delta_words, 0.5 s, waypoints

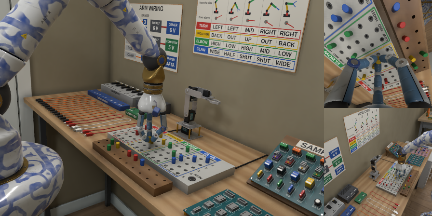R -13 376 894, 0 100 0, -93 0 35, 7, tips 0 -10 146, 10 6 146, -10 6 146. Base. Camera 415, 2 29 96, 100 -7 0

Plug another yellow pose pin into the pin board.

R down 13 close 7t500511494i483492490m517492489 B500500500
